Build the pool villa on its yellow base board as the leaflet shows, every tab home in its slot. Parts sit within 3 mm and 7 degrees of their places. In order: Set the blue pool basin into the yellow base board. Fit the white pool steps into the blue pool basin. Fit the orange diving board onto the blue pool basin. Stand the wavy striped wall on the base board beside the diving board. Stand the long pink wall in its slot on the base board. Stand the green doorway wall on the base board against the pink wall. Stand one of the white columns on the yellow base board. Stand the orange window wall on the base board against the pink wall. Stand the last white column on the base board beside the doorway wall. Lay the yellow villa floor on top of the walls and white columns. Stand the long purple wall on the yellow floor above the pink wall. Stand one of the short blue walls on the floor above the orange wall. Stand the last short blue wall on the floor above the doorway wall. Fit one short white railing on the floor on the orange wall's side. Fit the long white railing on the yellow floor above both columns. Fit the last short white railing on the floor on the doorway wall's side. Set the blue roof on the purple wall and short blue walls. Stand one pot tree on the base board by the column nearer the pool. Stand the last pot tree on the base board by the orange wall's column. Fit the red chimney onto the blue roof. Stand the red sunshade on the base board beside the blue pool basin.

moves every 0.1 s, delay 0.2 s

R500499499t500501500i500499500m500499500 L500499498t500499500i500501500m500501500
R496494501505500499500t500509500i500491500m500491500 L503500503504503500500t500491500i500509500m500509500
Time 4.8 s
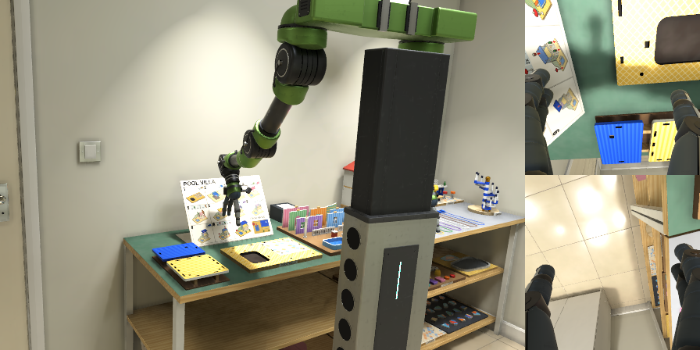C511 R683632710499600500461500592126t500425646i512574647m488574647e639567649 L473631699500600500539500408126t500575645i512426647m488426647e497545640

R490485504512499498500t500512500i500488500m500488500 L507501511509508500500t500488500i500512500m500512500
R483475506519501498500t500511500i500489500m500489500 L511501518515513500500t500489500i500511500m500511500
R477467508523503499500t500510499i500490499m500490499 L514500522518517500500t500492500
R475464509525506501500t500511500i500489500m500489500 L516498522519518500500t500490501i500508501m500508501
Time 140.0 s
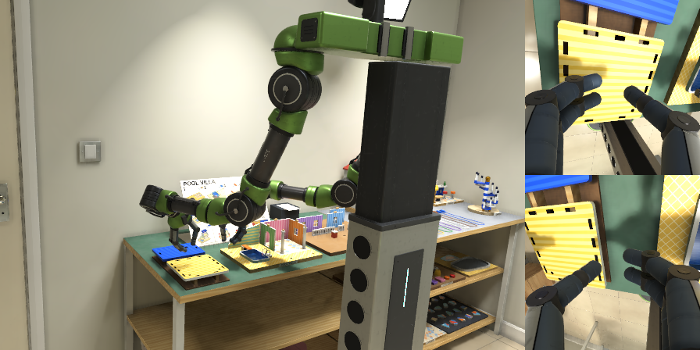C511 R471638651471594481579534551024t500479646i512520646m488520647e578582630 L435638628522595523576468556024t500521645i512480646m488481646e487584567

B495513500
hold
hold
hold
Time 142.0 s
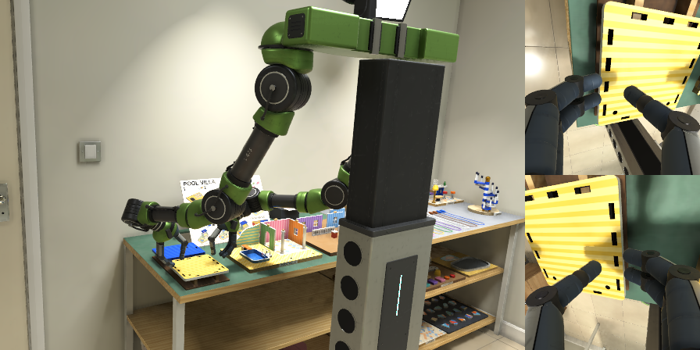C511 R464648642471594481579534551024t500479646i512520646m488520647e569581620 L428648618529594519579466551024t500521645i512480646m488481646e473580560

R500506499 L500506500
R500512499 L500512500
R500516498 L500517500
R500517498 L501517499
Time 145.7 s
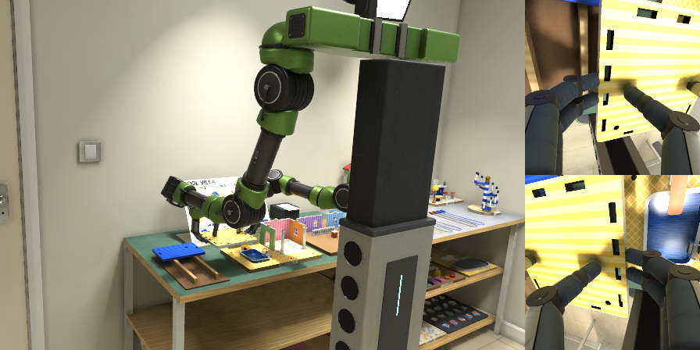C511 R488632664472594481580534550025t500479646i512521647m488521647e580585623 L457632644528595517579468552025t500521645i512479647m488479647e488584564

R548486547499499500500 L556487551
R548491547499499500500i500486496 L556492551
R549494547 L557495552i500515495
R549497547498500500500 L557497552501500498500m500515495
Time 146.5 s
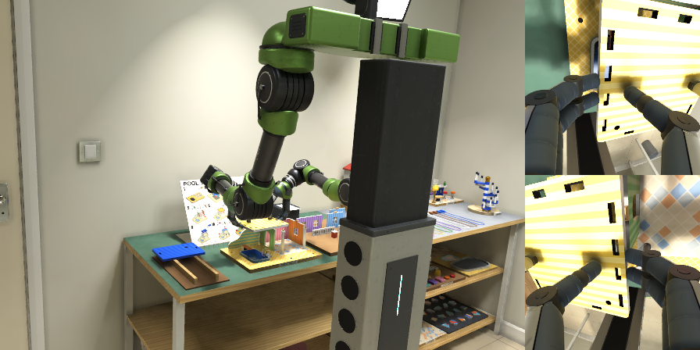C511 R519626693473594479580534549025t500479646i512521647m488521647e586583634 L488627672530594515578467552025t500521645i512479647m488479647e494582575

R548500546 L556500551501500498500
R546502544i500486495 L555501550m500515496
R540507537m500485495 L548506544
R532511529 L541509536i500515495
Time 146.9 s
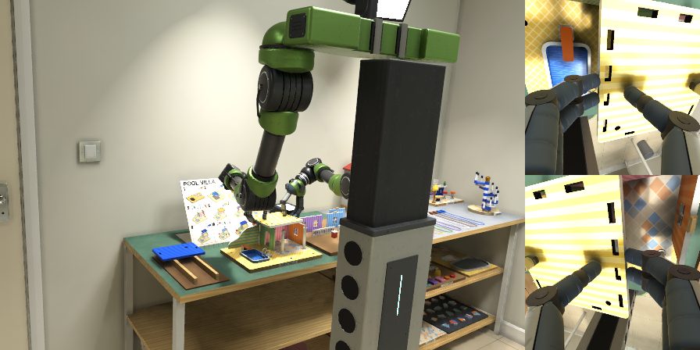C511 R535626707474594479581533549025t500479646i512520647m488521647e589579644 L504627687530594514578467553024t500521645i512479647m488480646e497578585

R520511517m500485495 L528509524
Ri500486496 L518504513
Rm500485495
Lm500515495
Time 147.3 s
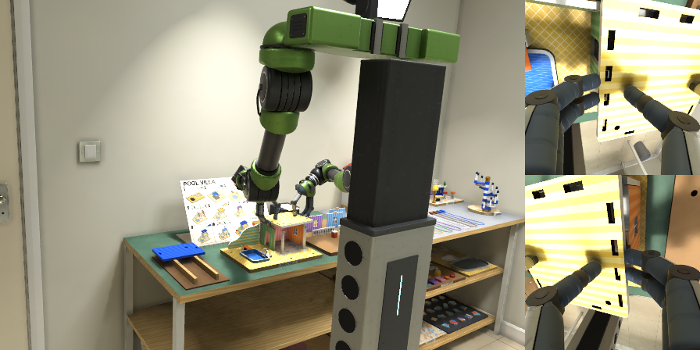C511 R546629717474594479581533549024t500479646i512520646m488520646e592574652 L515630697531594514578467553024t500521645i512480647m488480647e500573594

Li500515495
L505498502
R496500495499499501500m500484496
hold
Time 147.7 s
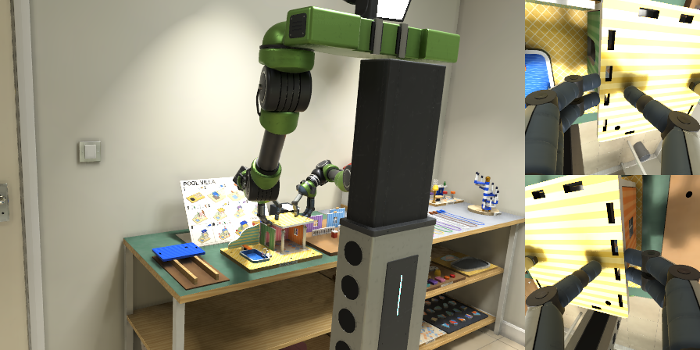C511 R547630718475594479581533549024t500479646i512520646m488520646e593574653 L515631697531594514578466553024t500521645i512480647m488480647e501572595

hold
Rm500484495
hold
R495501494498500501500 L504497501500501499500m500514495
R495503495 L504498502499501500500
R495505495497501502500 L503498503498502500500
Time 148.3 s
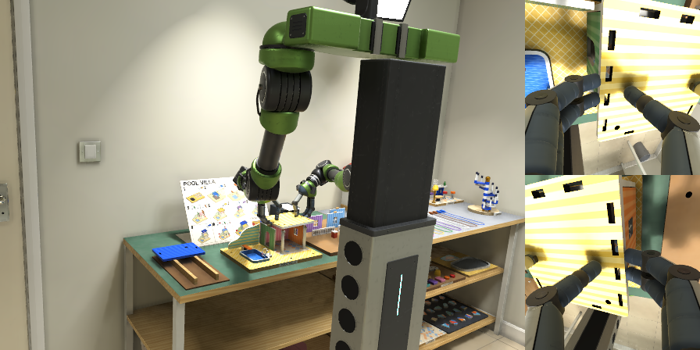C511 R547630718475594479580533549024t500479646i512520646m488520647e593574654 L515631697531594514578466553024t500521645i512480646m488480647e501572595

R495505495496501502500 L503499503498502500500
R495506494 L504500502498501500500
R495505494m500484494 L504502501
R495504494i500487496
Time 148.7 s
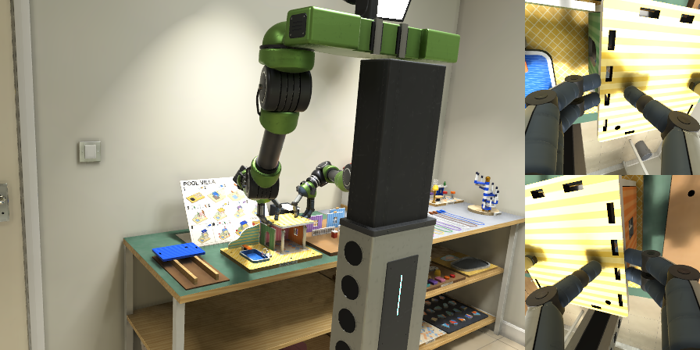C511 R547631718474594477581534548024t500479646i512520646m488520647e593573655 L515631698530595512579468553024t500521645i512480646m488480646e500571597

R495502495500500502500 L505500502
R495503495502500503500 L505501501504501501500
R496504494504500505500 L506503501506501503500
R496504494504499504500 Li500514496
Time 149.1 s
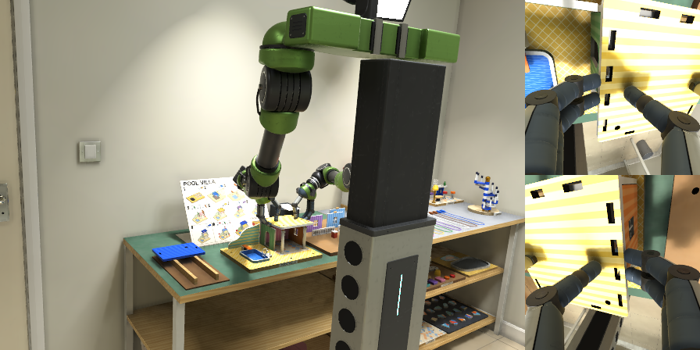C511 R547632718473593475581536547024t500479646i512520646m488520647e593573655 L515632697529595510579470553024t500521645i512480646m488480646e500570598

Ri500487497
L506499501503500500500
hold
R495500495500500501500 L505498501
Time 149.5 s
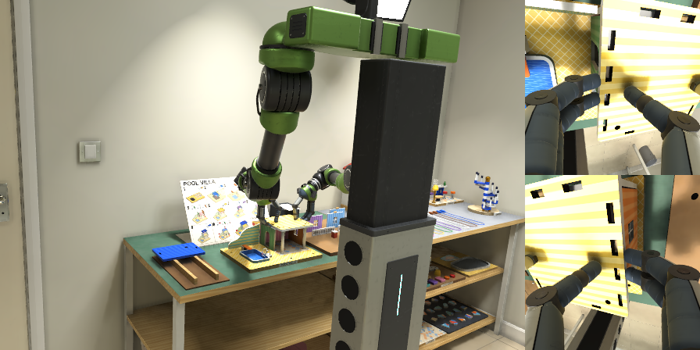C511 R547633718471593479580536549024t500479646i512520646m488520646e593574653 L515633697527595514580470551024t500521645i512480646m488480646e501572596

Lm500513496
hold
hold
R495500494i500488496
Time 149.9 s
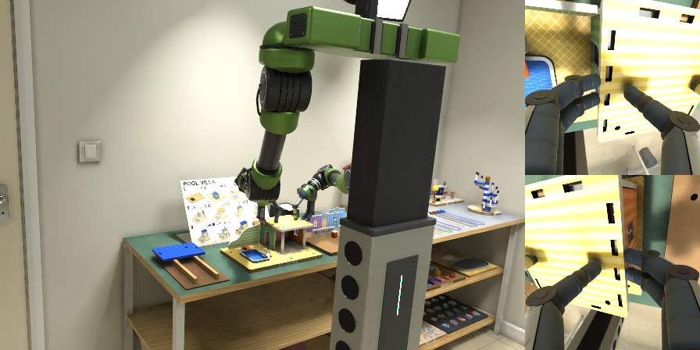C511 R547634718471593480580536549024t500479646i512520647m488520646e593574653 L515634697526595515580470551024t500521645i512480646m488480646e501572595

R496502494 L505500501
R496504494 L505502501
R496506494500499502500m500485495 L506504501
R496506494 L506504501
L505503501502501499500
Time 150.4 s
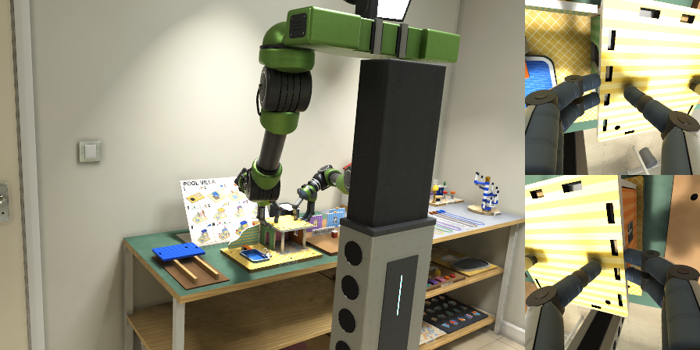C511 R547634718470593480580535549024t500479646i512520647m488520646e593574653 L515634697526595515580470551024t500521645i512480646m488480646e501572595

R496503494 L505501501
hold
L505500502501500499500
hold
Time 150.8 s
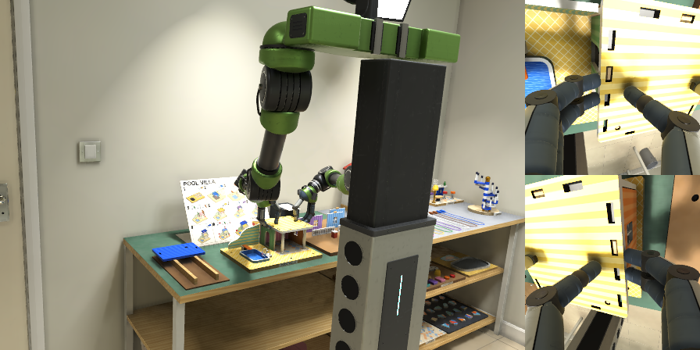C511 R547635717470593481579536550024t500479646i512520646m488520646e594574653 L515635697526595516581469551024t500521645i512480646m488480646e501572595

hold
R499501497500499500500t500496500i500493497m500489496 L502501499502500498500t500504500i500510497m500508497
R503500500501499499500i500494497m500490496 L500500497t500505500i500509497m500507497
R504496501t500495500i500495498m500491497 L498497496503499497500t500504500i500508497m500506497
R506490502501499499500i500497498m500493497 L497491495502499498500t500501500i500506498m500504498
R508483500502498499500i500499499m500496498 L493485493501497499500i500504499m500502499
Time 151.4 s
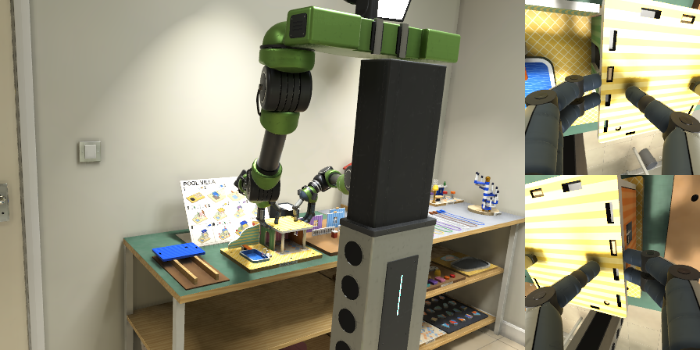C511 R547635718470593481579536550025t500476645i512519645m488519646e594574653 L515635697527595517580468551026t500524645i512481646m488481645e501573595

R514479498504498499500t500501500i500502500m500499499 L488480490499495500500i500502500m500501500
R525481494510500498500i500506502m500505502 L476482483497489501500i500497501m500496502
R535485490516502497500t500504500i500501503m500502503 L465487476495483502500t500496500i500499502m500499502
R541489488522503496500t500505500i500499502m500502503 L455492469493478503500t500495500i500499502m500500502
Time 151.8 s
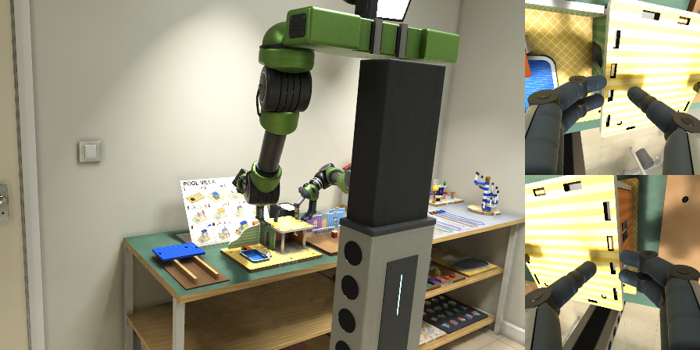C511 R550632718471594482579534552024t500474645i512517644m488514643e594575652 L513632696528594518579467552023t500525645i512485644m488484644e501575592

R543491487525502495500t500505500 L450494466492476503500i500500501
R542492488525499494500t500505500 L448494465491475502500m500499500
R540493489525496492500t500504499i500497499m500497499 L447495465491474501500t500495499i500503499m500503499
R536494490524493491500t500502500i500499500m500500499 L447495466491474501500t500497500i500499500m500501500
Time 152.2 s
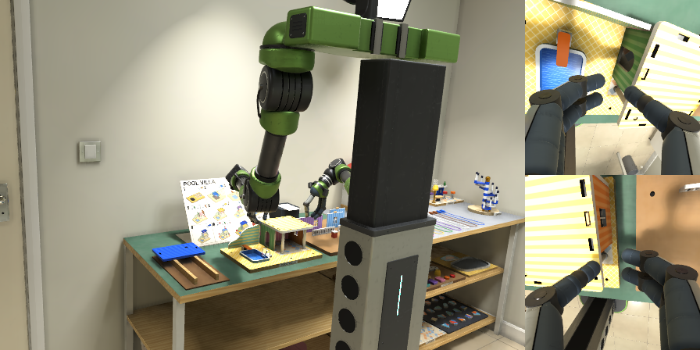C511 R561628716475597501581520555022t500479645i512518647m488517647e599582639 L501629689522596517568472568021t500521645i512483647m488483646e500580583

R533495491523491490500m500501500 L447496465491474500500t500497499i500503499m500503500
R530495491522490489500 L446495465491474500500t500500501i500498501m500499501
R528495492521489487500 L446495464491474500500i500499500
R525496492519487486500 L445495464491474499500
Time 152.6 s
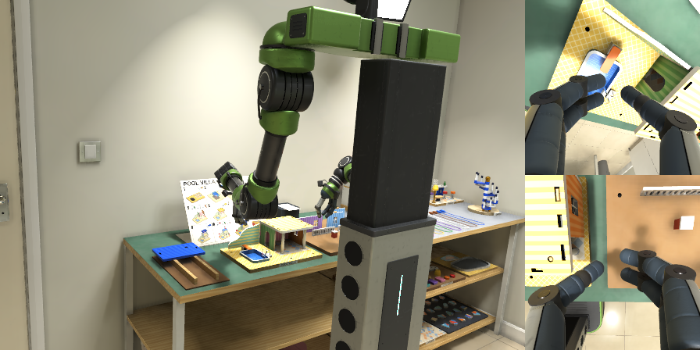C511 R572626713483595525578498562017t500482645i512517646m488516646e602587625 L485628679517598514547480586016t500518645i512484646m488484646e498583576

R524496493518486485500 L445495464491474498500i500499500
R522497493516485485500 L445495465492474498500
R521497494515484484500 L445495465492474497500
R520497494514483483500 L445495465492474497500
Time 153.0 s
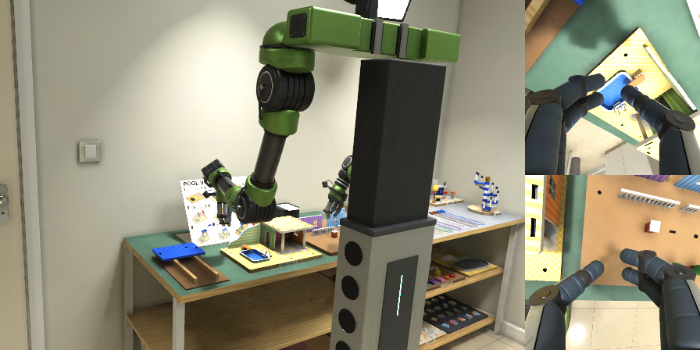C511 R581625711492590543568474568018t500482645i512517647m488517647e602589615 L468626669514599509521488597017t500518646i512483646m488483647e495584571

R519497494513483483500 L445495464492474496500
R519497494512483483500 L444495464492475495500
R518497495510483482500 L444495463492475494500
R517497495509483482500 L444495463493475494500
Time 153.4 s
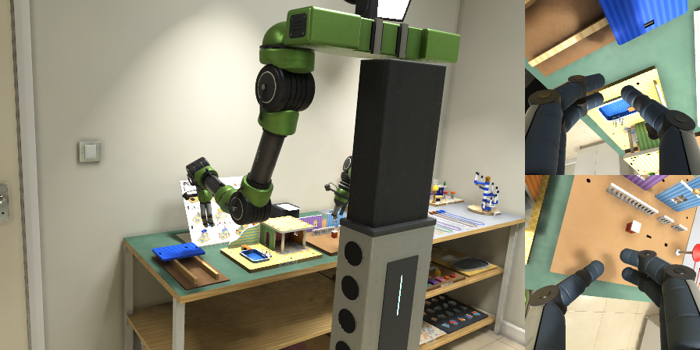C511 R587625710499584555549453573018t500482645i512517647m488517647e603590608 L450625659516599504494497600018t500518646i512483646m488483647e491584569

R517497496508482481500 L444496463494474494500
R517498495506482481500 L446495465494475494500
R517497496505482480500 L450496467495477494500
R517497495503482480500 L464496476497484496500
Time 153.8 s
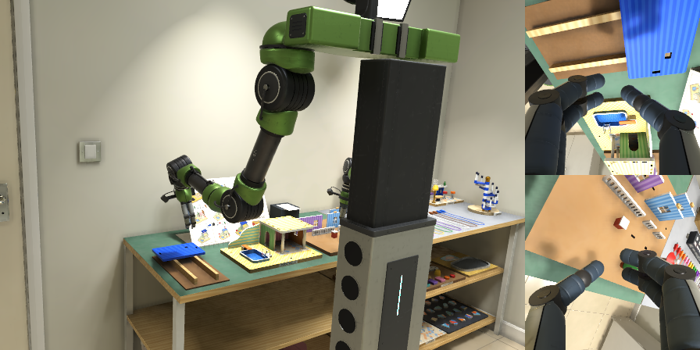C511 R592624708503578563526439575018t500482645i512517647m488517647e603590603 L433624649522598502468505595018t500518646i512483646m488483647e485582569

R517497496502482480500
R517497496501482480500 L492499494499496499500
R518497496500482480500
R518497496498483480500 L501499499
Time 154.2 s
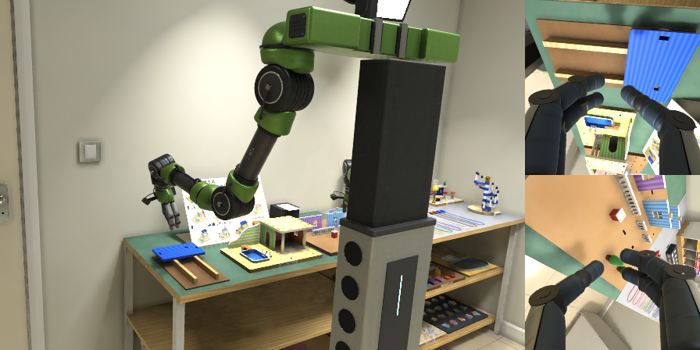C511 R597623707506574566498434575018t500482645i512517647m488517647e604590600 L420623642526596503450511586018t500518646i512483646m488483647e479580569

R518497497497483479500
R518497497495484479500
R519497496494484479500
R520496496493485479500
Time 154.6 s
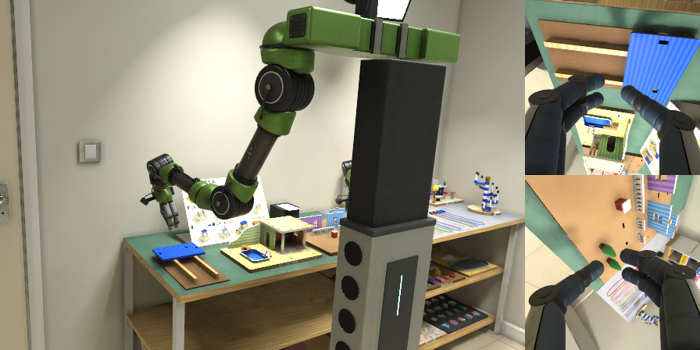C511 R602622706509574567470438573018t500482645i512517647m488517647e604590598 L419623641527596502449512585018t500518646i512483646m488483647e478580569

R522496496491485480500
R524496496490486480500
R526496495488486480500
R530495495486487481500
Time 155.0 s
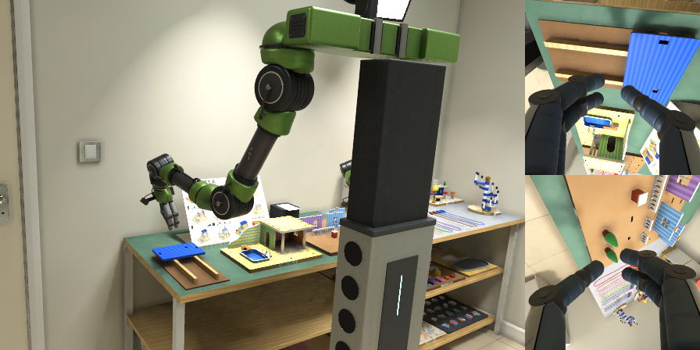C511 R608621705515576563446453570018t500482645i512517647m488517647e604590599 L419623641527596502449512585018t500518646i512483646m488483647e478580569

R533494494484488482500
R540493494482489484500
R546492493480490487500
R554492492478491493500
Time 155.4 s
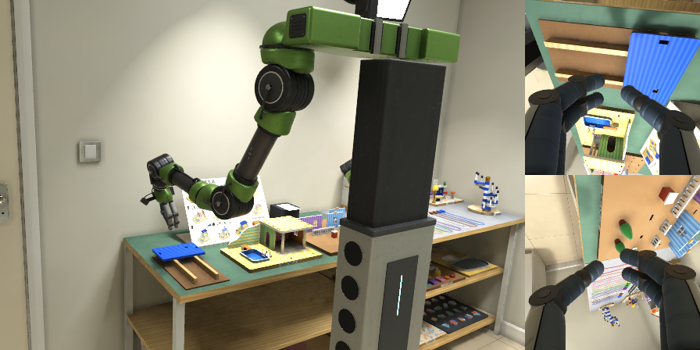C511 R617620703521581554429475566018t500482645i512517647m488517647e603590601 L420623641527596502449512585018t500518646i512483646m488483647e478580569

R559491490477491498500
R560491490481489502500
R555492490486487504500
R540494492492489504500
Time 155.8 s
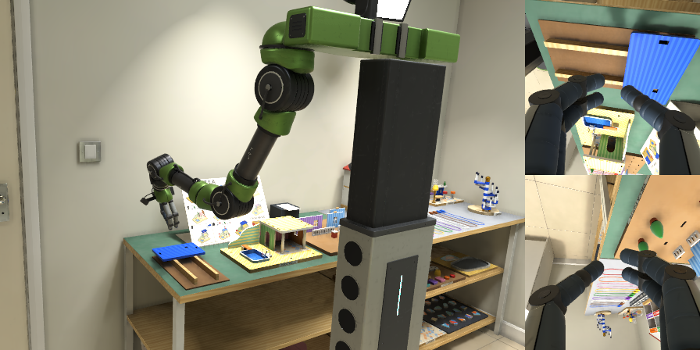C511 R631618700524589538421496561018t500482645i512517647m488517647e603590606 L419623641527596502449512585018t500518646i512483646m488483647e478580569

R523496494
hold
hold
hold
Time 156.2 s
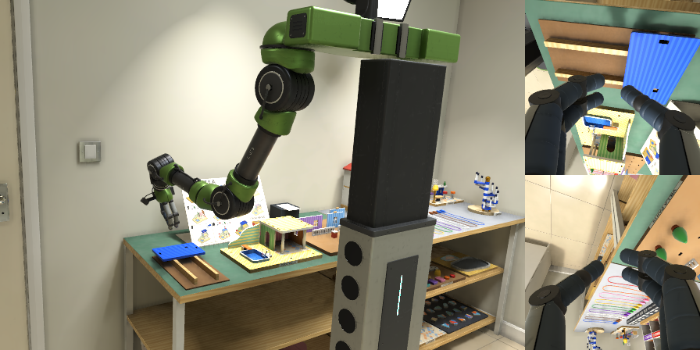C511 R645617697516594529414499552018t500482645i512517647m488517647e605590609 L420623641527596502449512585018t500518646i512483646m488483647e478580569

hold
hold
hold
R500500499
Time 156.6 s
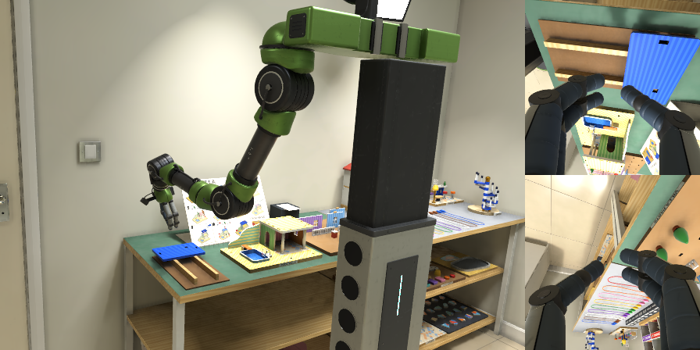C511 R646616697516594529414499551018t500482645i512517647m488517647e605590609 L420623641527596502449512585018t500518646i512483646m488483647e478580569

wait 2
R500500499 B500499500
B501495500
B501488500
B502481500
B503475500
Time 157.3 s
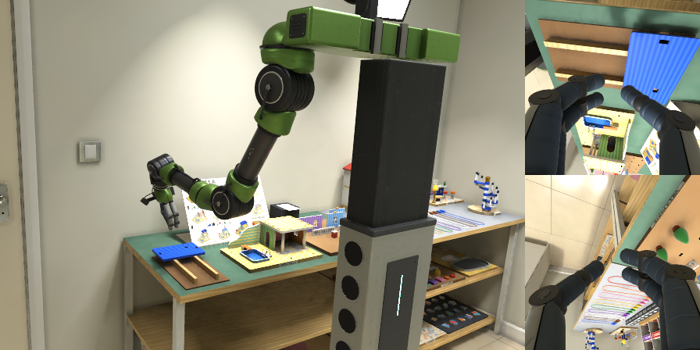C511 R646616697516594529414499551018t500482645i512517647m488517647e605590609 L420623642527596502449512585018t500518646i512483646m488483647e479580569

B504469501
B504464501
B505458501
B506453500
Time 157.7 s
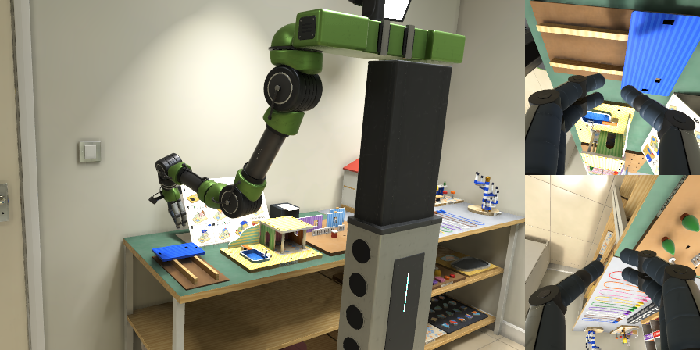C511 R653616703516594529414499551018t500482645i512517647m488517647e613590616 L427623648527596502449512585018t500518646i512483646m488483647e486580576

B506448500
B506444500
B507440500
B508436501
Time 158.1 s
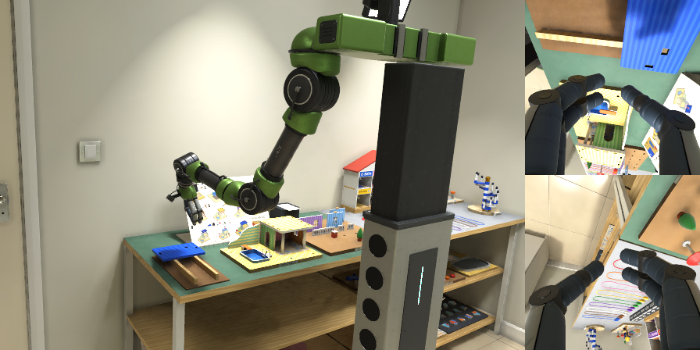C511 R667616715516594529414499551018t500482645i512517647m488517647e627590628 L441623659527596502449512585018t500518646i512483646m488483647e501580588

B508433501
B508430501
B509428500
B509426500
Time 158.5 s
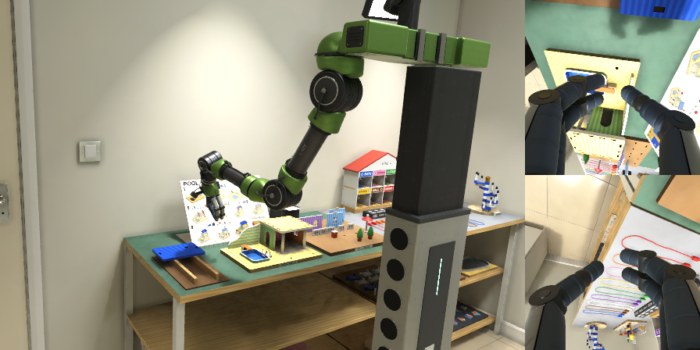C511 R687616732516594529414499551018t500482645i512517647m488517647e647590645 L461623676527596502449512585018t500518646i512483646m488483647e521580604

B509426501
B509425501
B509426501
B509426500
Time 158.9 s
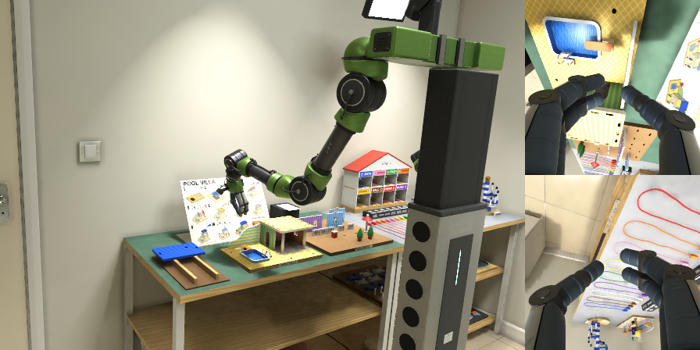C511 R710617752516594529414499550018t500482645i512517647m488517647e670590664 L485623696527596502449512585018t500518646i512483646m488483647e544580624

B508428500
B508429500
B508432501
B508434501
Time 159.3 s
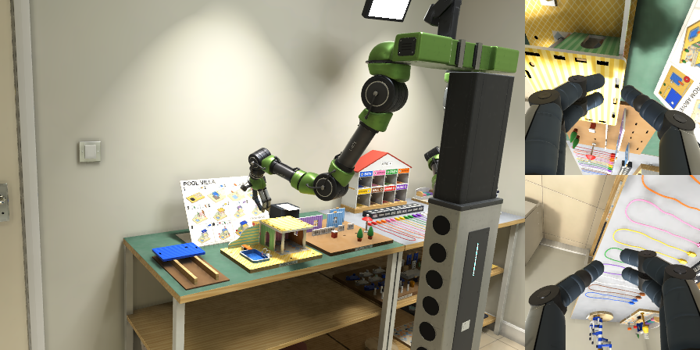C511 R734617772516595529414499550018t500482645i512517647m488517647e693590684 L508623715527596502449512585018t500518646i512483646m488483647e567580643

B507438501
B507442500
B507447500
B506451500
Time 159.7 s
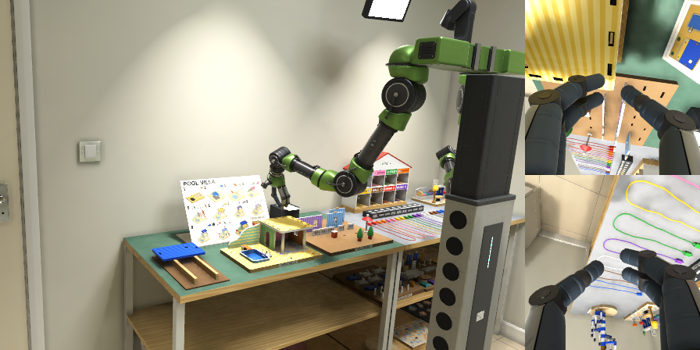C511 R755617790515595529413499550018t500482645i512517647m488517647e714590702 L529623733527596502448512585018t500518646i512483646m488483647e588580661

B505456501
B505461501
B504467500
B503473500
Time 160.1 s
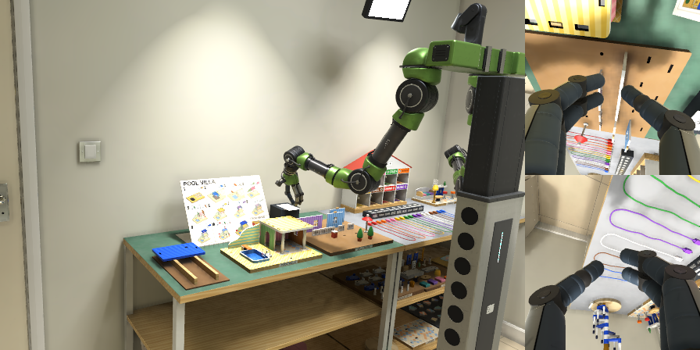C511 R770617804515595529413499550018t500482645i512517647m488517647e730590715 L545623746527596502448512585018t500518646i512483646m488483647e604580674

B502479500
B502485500
B501492500
hold
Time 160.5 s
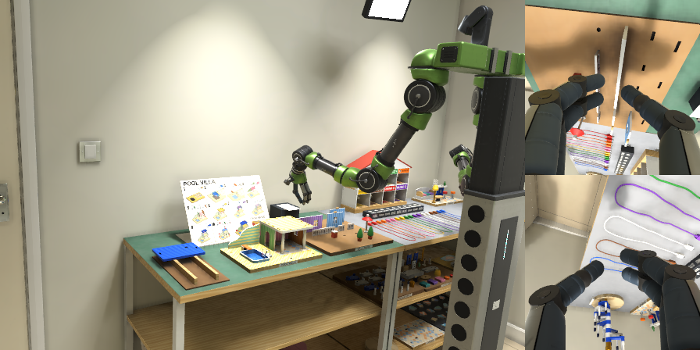C511 R779617812515595529413499550018t500482645i512517647m488517647e739590723 L554623754527596502448512585018t500518646i512483646m488483647e613580682

hold
hold
hold
L501499500
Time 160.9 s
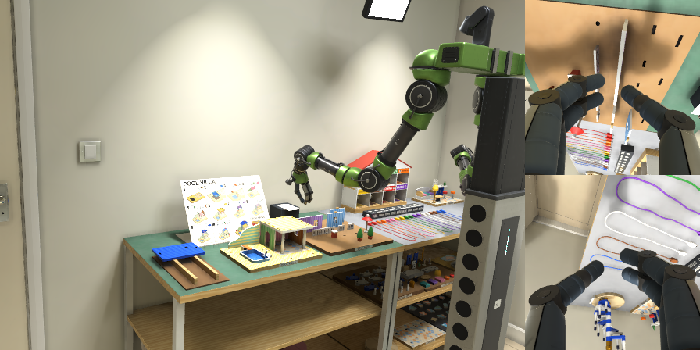C511 R780617813515595529413499550018t500482645i512517647m488517647e741590725 L555623755527596502448512585018t500518646i512483646m488483647e615580683

hold
hold
hold
hold
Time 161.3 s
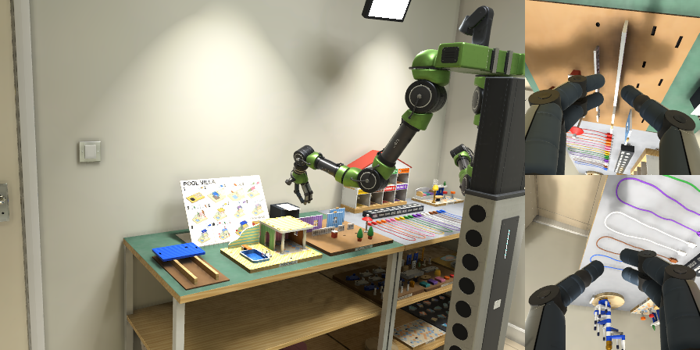C511 R780617813515594529413499550018t500482645i512517647m488517647e741590725 L555623755527596502448512585018t500518646i512483646m488483647e615580683

R500499499496495502500 L503514501
R501499500491489504500 L506529503
R501498501487484505500 L508542505
R501498501486482505500 L508543505501501500500
